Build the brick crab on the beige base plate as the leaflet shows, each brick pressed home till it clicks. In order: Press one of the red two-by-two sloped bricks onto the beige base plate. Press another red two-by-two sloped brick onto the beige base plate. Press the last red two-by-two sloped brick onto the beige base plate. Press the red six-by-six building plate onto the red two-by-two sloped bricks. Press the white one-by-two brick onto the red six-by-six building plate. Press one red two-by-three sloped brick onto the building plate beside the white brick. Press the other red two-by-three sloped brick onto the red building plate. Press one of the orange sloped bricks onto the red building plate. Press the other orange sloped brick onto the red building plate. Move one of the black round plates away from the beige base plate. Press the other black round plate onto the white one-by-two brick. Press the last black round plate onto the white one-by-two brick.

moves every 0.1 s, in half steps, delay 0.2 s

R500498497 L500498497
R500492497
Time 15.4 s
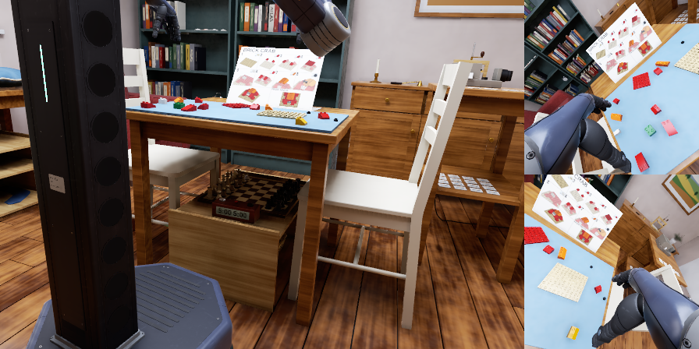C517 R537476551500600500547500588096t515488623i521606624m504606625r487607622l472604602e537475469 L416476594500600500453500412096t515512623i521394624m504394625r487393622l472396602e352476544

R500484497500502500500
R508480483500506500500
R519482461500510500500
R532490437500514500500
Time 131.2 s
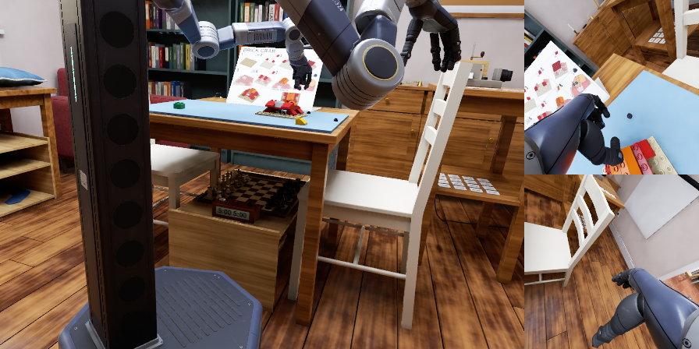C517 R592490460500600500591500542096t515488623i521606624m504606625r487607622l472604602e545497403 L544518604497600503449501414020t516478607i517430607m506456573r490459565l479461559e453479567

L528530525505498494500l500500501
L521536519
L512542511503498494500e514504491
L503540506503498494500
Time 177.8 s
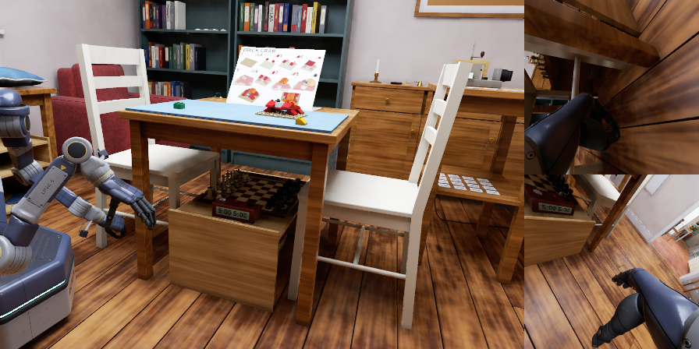C517 R417604477500600500600500509096t515488623i521606624m504606625r487607622l472604602e354610439 L352689617495584554401500490000t516464624i516443626m506455566r490458559l479460553e261616616

R500458500e501460501 L500460500e500460500
R499454499e503456500 L500454500e499456501
R497448500e507452498 L500448500e499456504
R500450500e507454498 L499450501e499458501
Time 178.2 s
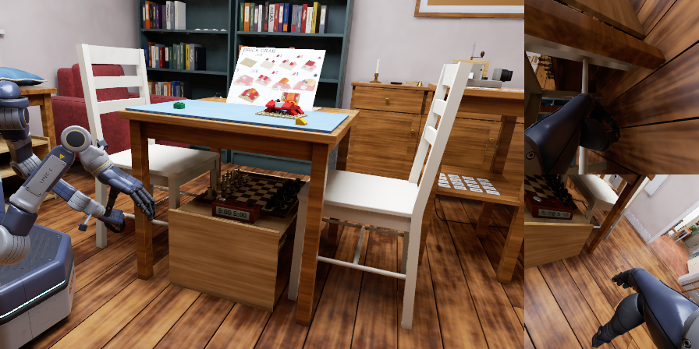C517 R417597477500600500600500509096t515488623i521606624m504606625r487607622l472604602e354604439 L352682617495584554401500490000t516464624i516443626m506456566r490458559l478460554e261610616

R500454500e503458500 L499454501e499458501
R500460500e500460500 L500460500e500460500
R497460500e500460500 L500460500e501460499
R499460499e500460500 L500460500e500460500
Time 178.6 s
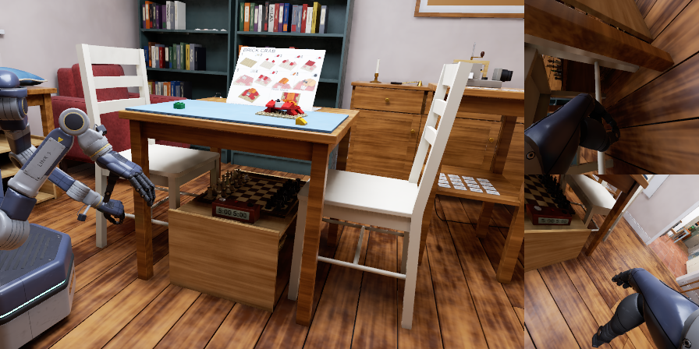C517 R417585477500600500600500509096t515488623i521606624m504606625r487607622l472604602e355592439 L352670617495584554401500490000t516464624i516443626m506456567r490458559l478460554e260598616

R499460499e499462501 L500460500e500460500
R500460500e500460500 L500460500e500460500
R499456501e503458500 L500458500e500460500
R499458499e500460500 L500458500e500460500
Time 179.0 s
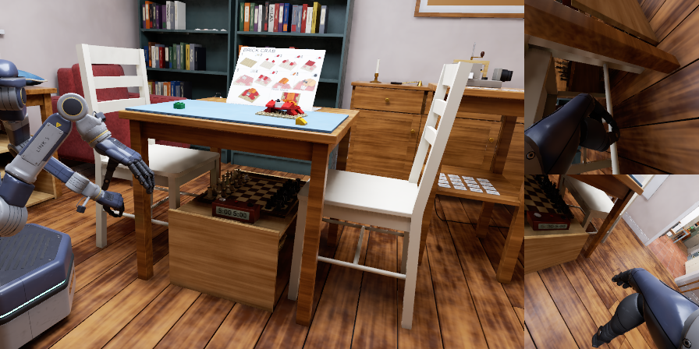C517 R417577477500600500600500509096t515488623i521606624m504606625r487607622l472604602e355583439 L352662617495584554401500490000t516464624i516443626m506456567r490458559l478460554e261590616

R499460499e499462501 L499460501e500460500
R500462500e499462501 L497462500e500460500
R499460501e500460500 L499462499e501460499
R497456500e500458500 L500458500e500460500
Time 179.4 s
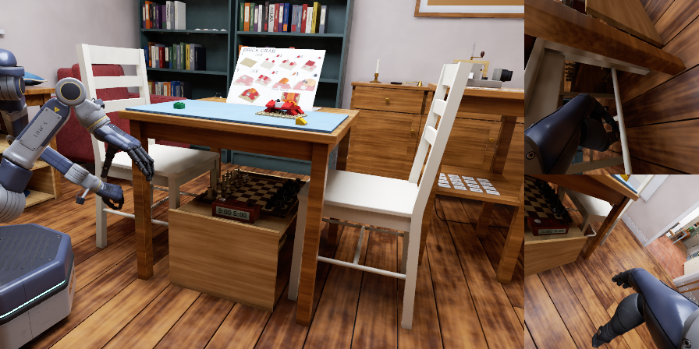C517 R417569477500600500600500509096t515488623i521606624m504606625r487607622l472604602e355576439 L352654617495584554401500490000t516464624i516443626m506456567r490458559l478460554e260583616

R499456499e500458500 L500456500e500460500
R500460500e500460500 L500458500e500460500
R499460501e500460500 L500460500e500460500
R497460500e499460501 L500460500e500460500
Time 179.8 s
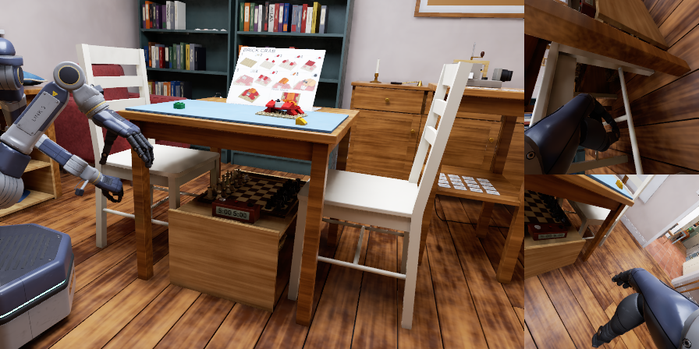C517 R417560477500600500600500509096t515488623i521606624m504606625r487607622l472604602e355567439 L352645617495584554401500490000t516464624i516443626m506456567r490458559l478460554e260574616

R499456499e500458500 L499458499e500458500
R499456499e500458500 L499458499e500458500
R499456499e503458500 L500456500e500458500
R499458501e500460500 L499458501e500460500
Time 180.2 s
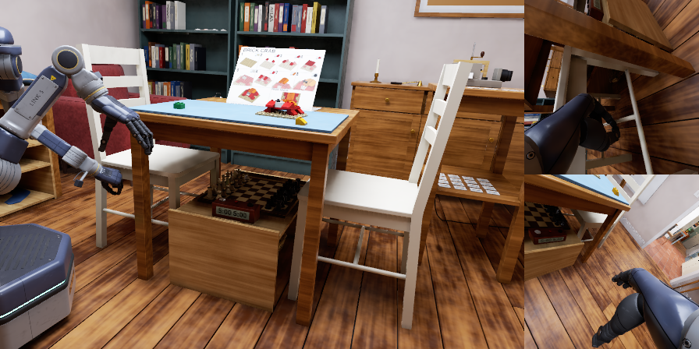C517 R417551477500600500600500509096t515488623i521606624m504606625r487607622l472604602e355558439 L352636617495584554401500490000t516464624i516443626m506456567r490458559l478460554e261565616

R499460501e500460500 L499460501e500460500
R497462500e499462501 L499462499e501460499
R499458499e500460500 L499458499e500460500
R499456499e503458500 L500456500e500460500
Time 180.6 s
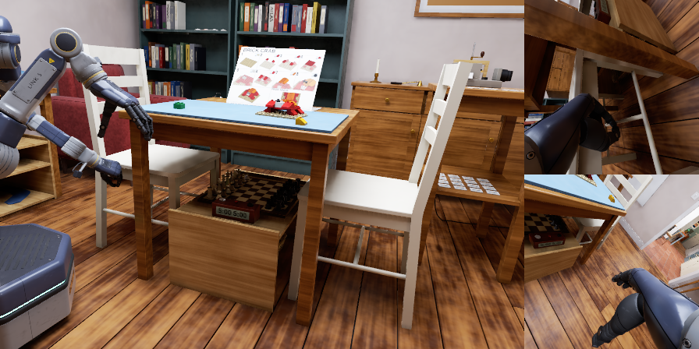C517 R417542478500600500600500509096t515488623i521606624m504606625r487607622l472604602e355549439 L352627617495584554401500490000t516464624i516443626m506456567r490458559l478460554e260556616

R500460500e500460500 L499460501e500460500
R499460501e499460501 L500462500e501460499
R497456500e500458500 L499458499e500458500
R497456500e500458500 L499456499e500458500
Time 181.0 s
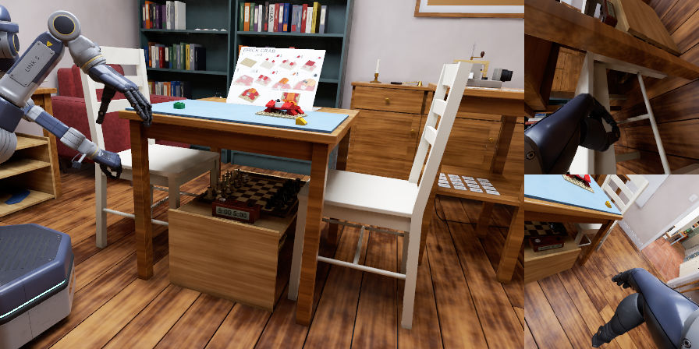C517 R417533477500600500600500509096t515488623i521606624m504606625r487607622l472604602e355541439 L352618617495584554401500490000t516464624i516443626m506456567r490458559l478460554e260547616

R499458499e500458500 L500458500e500458500
R499460499e500460500 L500458500e501460499
R499458499e501460501 L499458499e500460500
R499458501e501458501 L497458500e500460500
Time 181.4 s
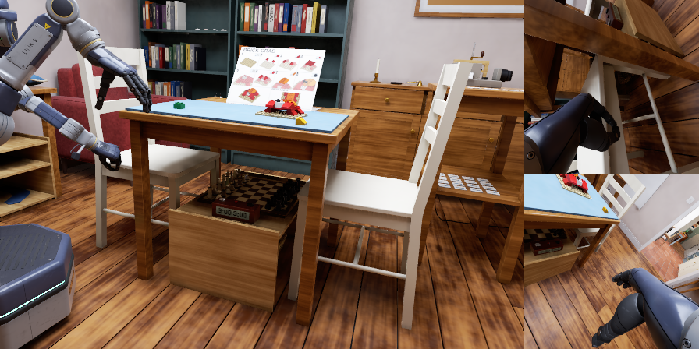C517 R417523477500600500600500509096t515488623i521606624m504606625r487607622l472604602e355529439 L352608617495584554401500490000t516464624i516443626m506456567r490458559l478460554e261536616

R499458501e500458500 L499458501e500458500
R499458499e500458500 L500460500e503458500
R499462499e497462500 L500462500e501460499
R499468499e493466502 L499468499e501462496
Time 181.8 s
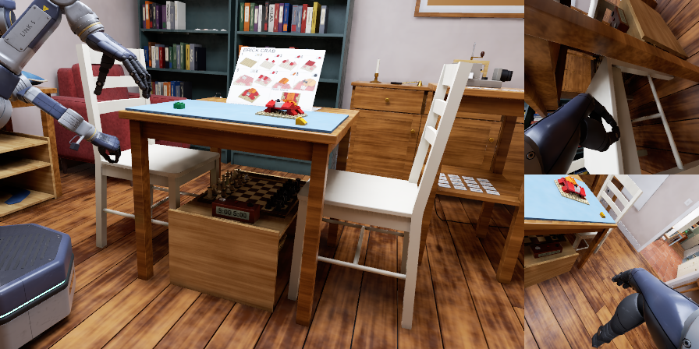C517 R417515478500600500600500509096t515488623i521606624m504606625r487607622l472604602e355522439 L352600617495584554401500490000t516464624i516443626m506456567r490458559l478460554e260529616

R497474500e493472502 L499474499e501468496
R497480500e497480500 L499480499e501478499
R497486500e501488501 L500488500e500488500
L499494501
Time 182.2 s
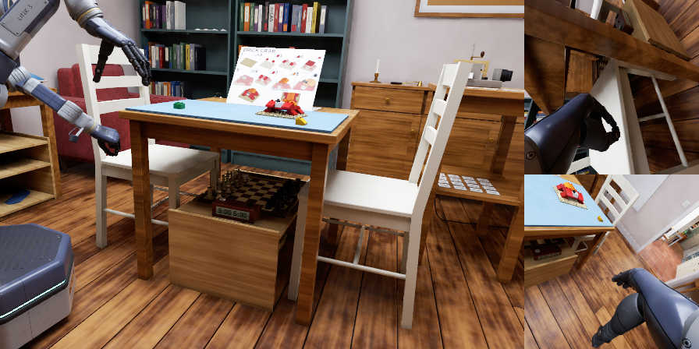C517 R417508477500600500600500509096t515488623i521606624m504606625r487607622l472604602e353514439 L352592617495584554401500490000t516464624i516443626m506456567r490458559l478460554e261520616

hold
hold
hold
R500494500 L499494499
R500482500e501482499 L499482499e500484500
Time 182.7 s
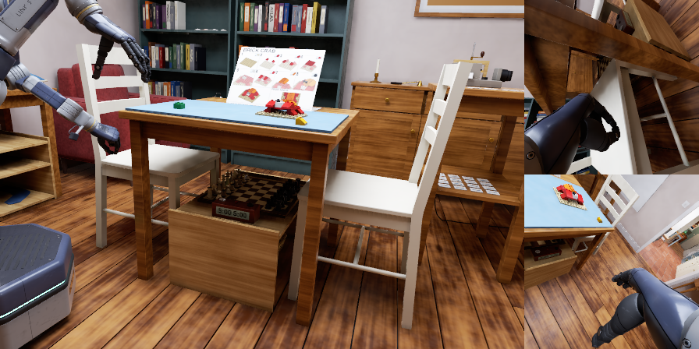C517 R417507477500600500600500509096t515488623i521606624m504606625r487607622l472604602e354514440 L352592617495584554401500490000t516464624i516443626m506456567r490458559l478460554e261519616

R497466500e500466500 L500466500e501466499
R497452500e501456499 L500454500e501456501
R497446500e508452500 L499448499e500456503
R499450499e506454500 L497450500e499458501
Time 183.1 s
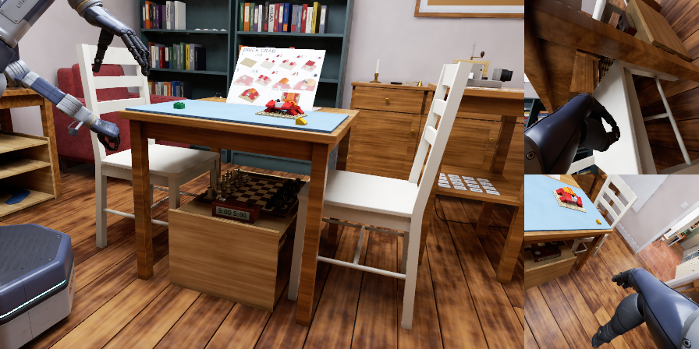C517 R417501477500600500600500509096t515488623i521606624m504606625r487607622l472604602e354510439 L352586617495584554401500490000t516464624i516443626m506456567r490458559l478460554e261516616

R499454499e503456500 L499454501e499458501
R499458499e500458500 L500458500e501458501
R499466501e493464502 L500466500e503462497
Re490478502 L497482500e503474494
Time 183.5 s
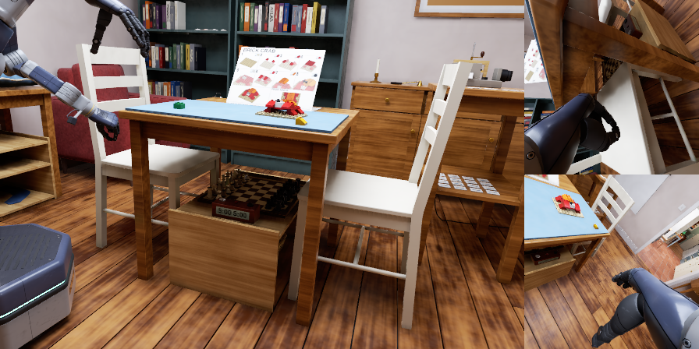C517 R417491477500600500600500509096t515488623i521606624m504606625r487607622l472604602e355500439 L352576617495584554401500490000t516464624i516443626m506456567r490458559l478460554e260506616

R497496500
L499500499
R499496499
hold
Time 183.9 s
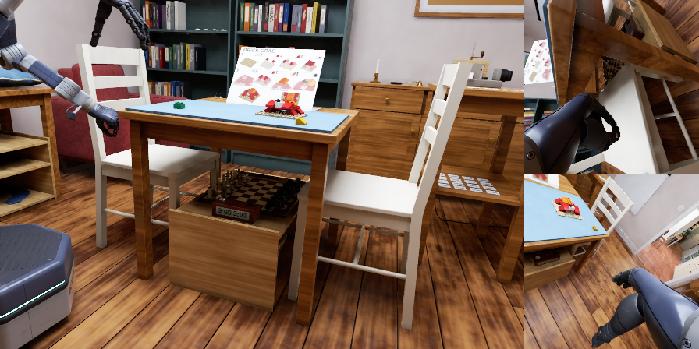C517 R417488477500600500600500509096t515488623i521606624m504606625r487607622l472604602e353495439 L352573617495584554401500490000t516464624i516443626m506456567r490458559l478460554e261500616

hold
L500488500
L500476500
L500454500497500500500
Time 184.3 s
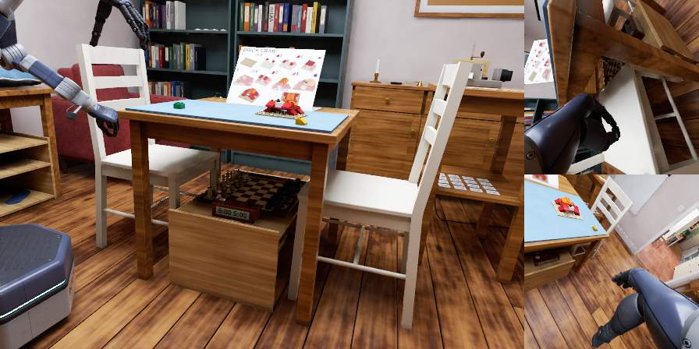C517 R417488477500600500600500509096t515488623i521606624m504606625r487607622l472604602e354495439 L352572617495584554401500490000t516464624i516443626m506456567r490458559l478460554e261501616

L500430500494500500500
L501408499494500500500
L503394500493500499500t500493498
L503390500493500499500t500492498i501507498
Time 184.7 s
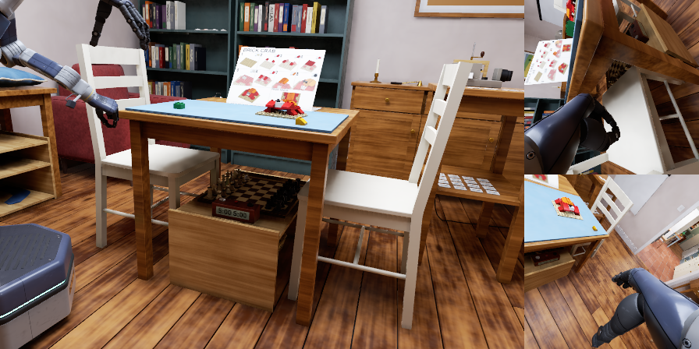C517 R417488477500600500600500509096t515488623i521606624m504606625r487607622l472604602e354495439 L352558616495586551401500490000t516464624i516443626m506456567r490458559l478460554e259497620

L501390499493500499500t500491497i501509497m500499499r500500499l500499499
L503390497493500499500t501490497i502510496m500499498r500499498l500499498
L504390498494500500500t502490497i502512496
L503400500494500500500t502489497i502512496m500500498r500499498l500499498
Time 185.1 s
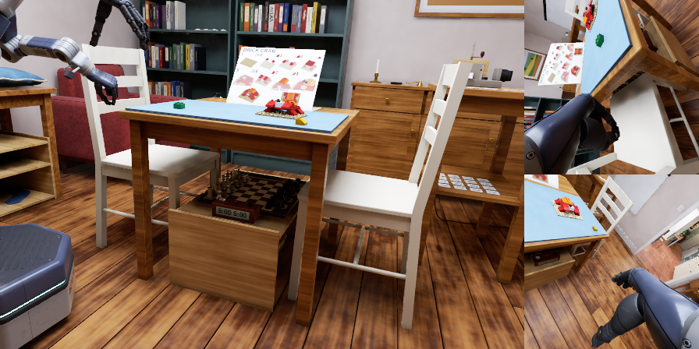C517 R417488477500600500600500509096t515488623i521606624m504606625r487607622l472604602e354495439 L353537616496588547400501490000t515463624i516443626m506456566r490458559l478459553e258493624

L501412499494500500500m500500498
L501434499t501491497i502510496
L501458499497500500500t501492497i502509497
L499480499t501493498i501508498
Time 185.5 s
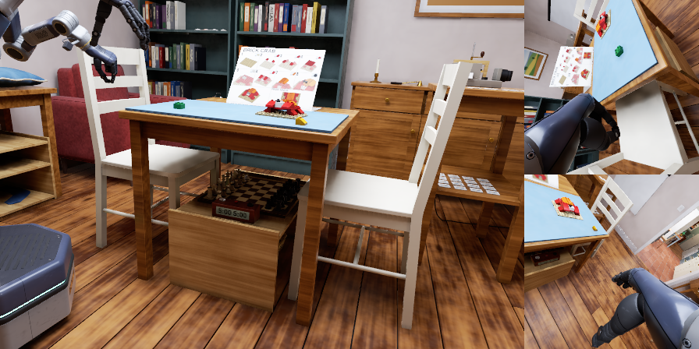C517 R417488477500600500600500509096t515488623i521606624m504606625r487607622l472604602e354495439 L354516616496590543400500491000t516463624i516444626m506455564r490457557l478458551e263491628

Lt500495499i500505499m500500501
Li500506498m500500502r500501501l501501501
L499500501t501494499r500501502l501501502
Lt501494498m500501502l501501502
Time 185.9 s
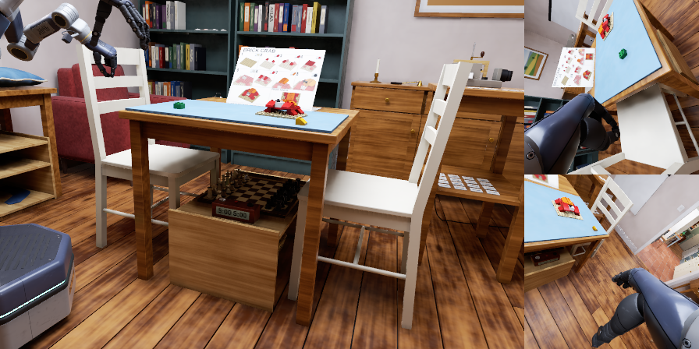C517 R417488477500600500600500509096t515488623i521606624m504606625r487607622l472604602e354495439 L354513615496591542400500490000t515463624i516443626m507455564r490457557l478458551e266491629

B502498500
B507494502
B513488504
B519483505
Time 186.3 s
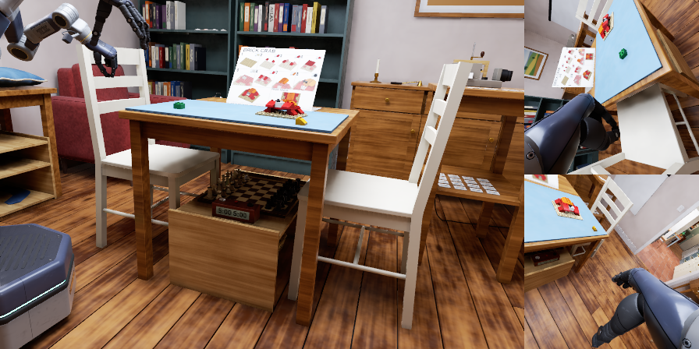C517 R417487477500600500600500509096t515488623i521606624m504606625r487607622l472604602e354495439 L354513615496591542400500490000t516463624i516443626m507456566r490458558l479459553e266491629

B525478506
B530473508
B535469510
L500498497 B539466510
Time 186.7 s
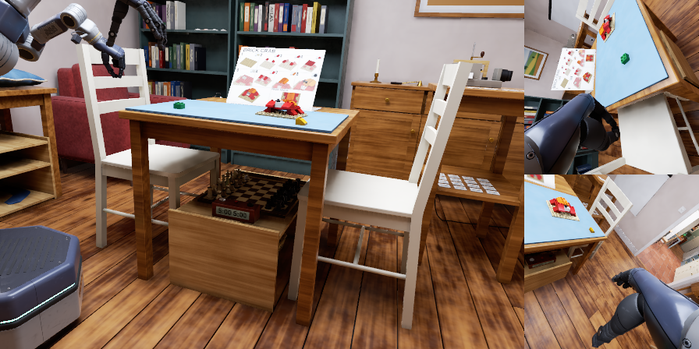C517 R429488475500600500599500511096t515488623i521606624m504606625r487607622l472604602e365495436 L364513612495591542401500489000t516463624i516443626m507456566r490458559l479459553e274491625

B543462511
B546459512
B548457513
B550455514
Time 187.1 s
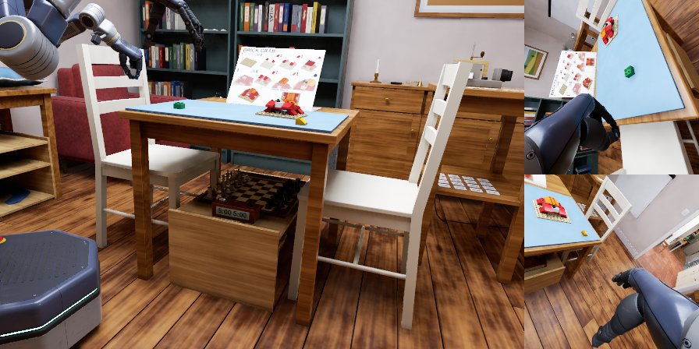C517 R453488472500600500599500514096t515488623i521606624m504606625r487607622l472604602e388494431 L383513607494591542401500485000t516463624i516443626m507456566r490458558l479459553e292491617

B552454514
B553454514
B553454514
B553454514
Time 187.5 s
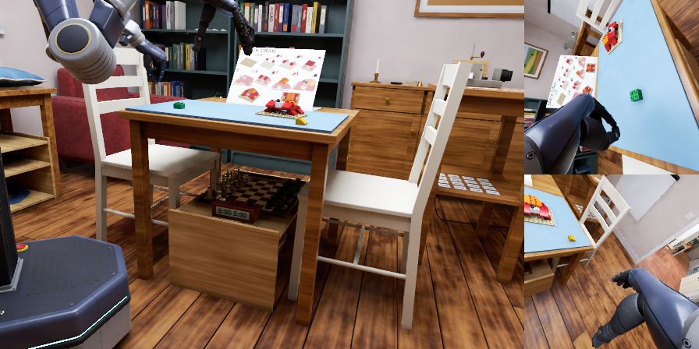C517 R483488468500600500598500519096t515488623i521606624m504606625r487607622l472604602e419494425 L407513600492591541402500481000t516463624i516443626m507456566r490458559l479459553e315491606

B551455514
B549457513
B546459512
B543462511
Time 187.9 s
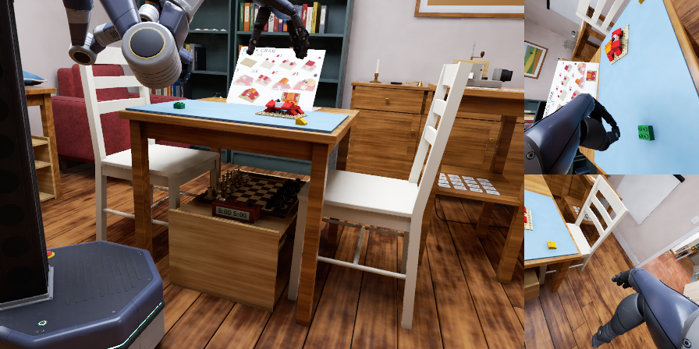C517 R517488466500600500597500523096t515488623i521606624m504606625r487607622l472604602e459495420 L435513594490591541403500477000t516463624i516443626m507456566r490458559l479459553e346491595

B539466511
B534469509
B529473508
B524478507
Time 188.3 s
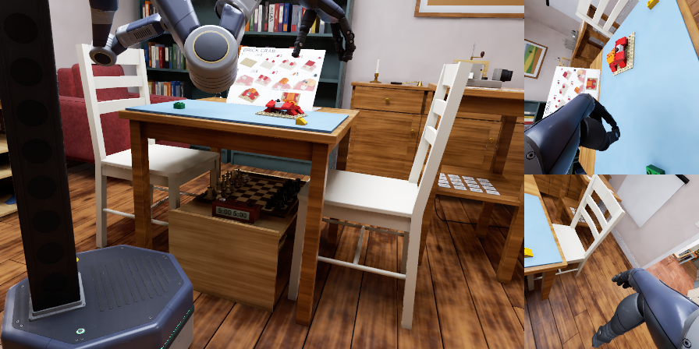C517 R538488466500600500597500526096t515488623i521606624m504606625r487607622l472604602e479495418 L452513592489591541404500474000t516463624i516443626m507456566r490458559l479459553e361491591

B519484505
B513489503
B507494502
hold
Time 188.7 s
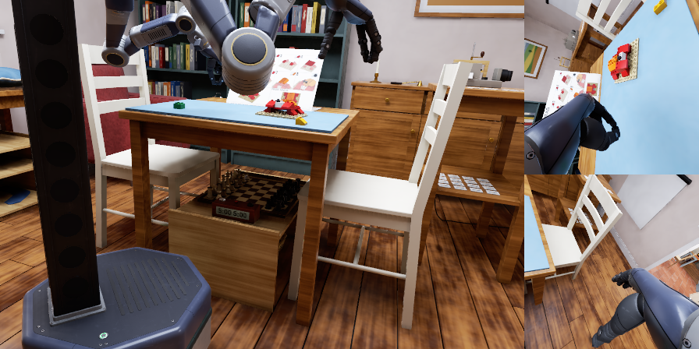C517 R551488466500600500596500528096t515488623i521606624m504606625r487607622l472604602e494495417 L463513590488591541404500472000t516463624i516443626m507456566r490458559l479459553e373491587

hold
hold
hold
hold
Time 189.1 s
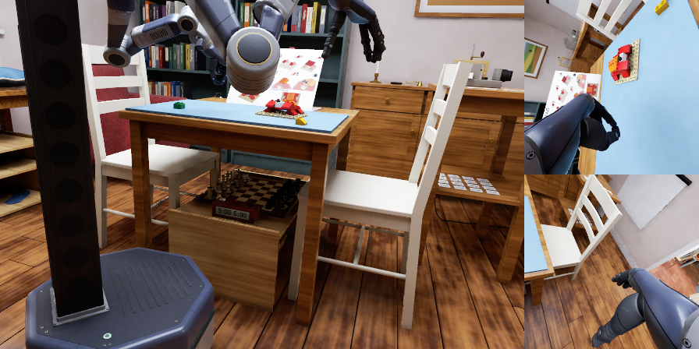C517 R552487466500600500596500528096t515488623i521606624m504606625r487607622l472604602e497495417 L464512590488591540404500472000t516463624i516443626m507456566r490458559l479459553e375491586

hold
hold
hold
L500506506500504500500
L503516511500510500500
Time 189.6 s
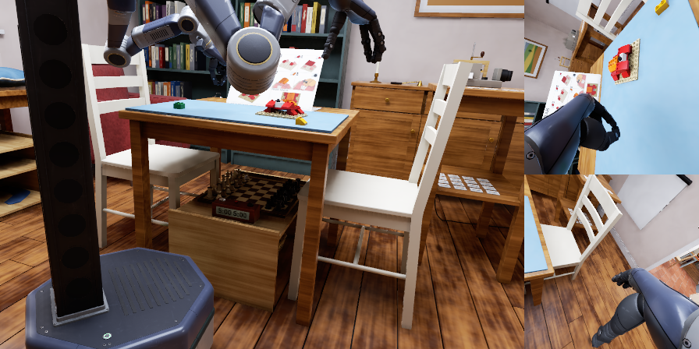C517 R552488466500600500596500528096t515488623i521606624m504606625r487607622l472604602e497495417 L464513590488591540404500472000t516463624i516443626m507456566r490458559l479459553e375491586

L505530521500520500500
L508542526500530500500
L510550528500534500500
L508554526500536497500t501492498i501508498
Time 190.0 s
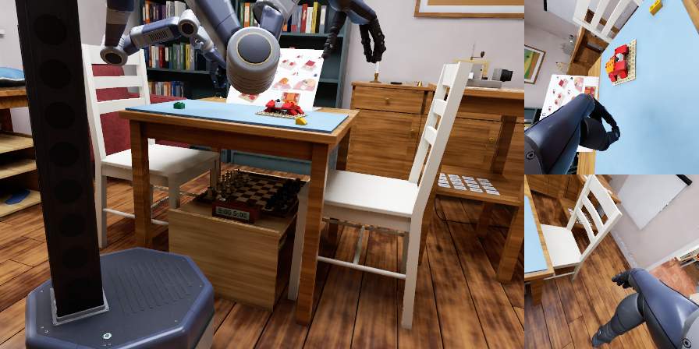C517 R552488466500600500596500528096t515488623i521606624m504606625r487607622l472604602e497495417 L465516592491591541402499480000t516463624i516443626m507456566r490458559l479459553e371489586

L505556521500536497500t501491497i501509497m500499499
L502556515499532499500t502490497i502510497m500499498r499499498l500500499
L500546508500518500500t502490497i502512496l500499498
L499532501t502489496m500500498
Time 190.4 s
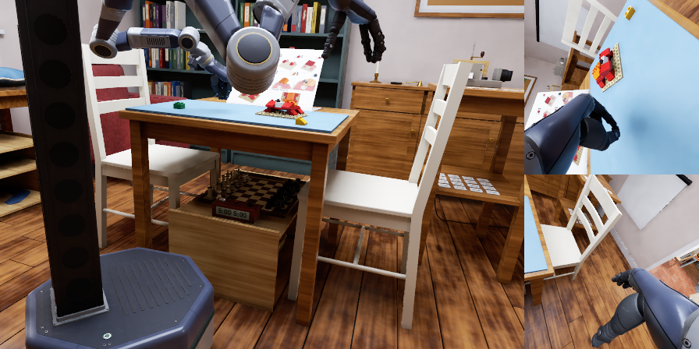C517 R552488466500600500596500528096t515488623i521606624m504606625r487607622l472604602e497495417 L468528598502590542400500506000t516463624i516443626m507456566r490458559l479459553e363483587

L500520497t501491497i502511496
L499512499t500494498i501507498
L499506499t500495499i501506498m500500501r500500501l501501501
Lm500500502
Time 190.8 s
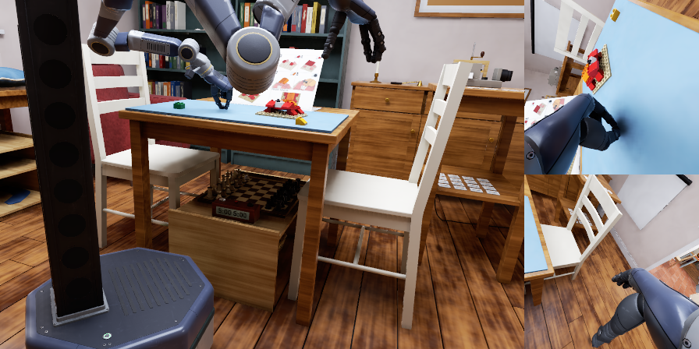C517 R552488466500600500596500528096t515488623i521606624m504606625r487607622l472604602e497495417 L468536599506590542401500514000t516462624i516443626m507455563r489457557l478458551e363482587

Lt501492498i501507498
Lt501490497i501508498
Lt501489496i501509497m500500499r500500499l500499499
L497504500t502488496i502510497m500500498
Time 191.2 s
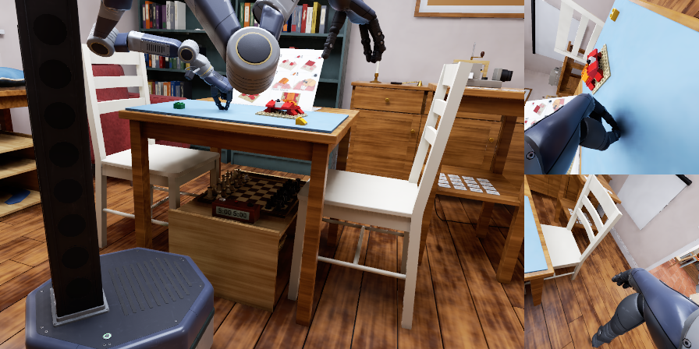C517 R552488466500600500596500528096t515488623i521606624m504606625r487607622l472604602e497495417 L469536599506590542401500514000t516464625i516444626m507455565r490457558l479459552e363482586

Lt501491497i501508497m500500499
L497502500t500497499i500503499l500501500
Lt500501500i500499500m500500501r500500501l500501501
Lt500503500i500498500m500500501
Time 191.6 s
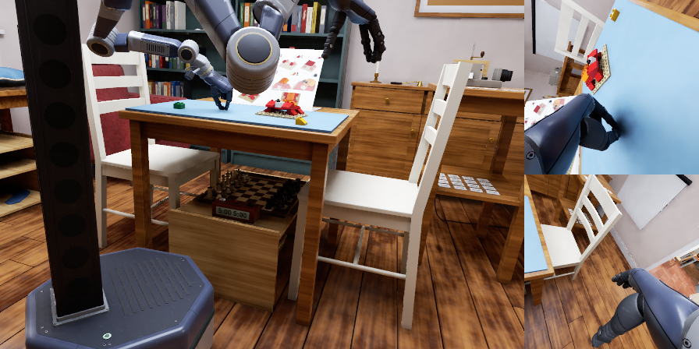C517 R552488466500600500596500528096t515488623i521606624m504606625r487607622l472604602e497495417 L468536599506590542401500514000t516463624i516444626m507455564r490457557l478458552e362482586

Lt500503500i500496500
L499500499t500504500i499495500
L499498499t500512500i499485500m500500502r500502503l501500502
L499492499i499482499m500503505r500501505l500500503
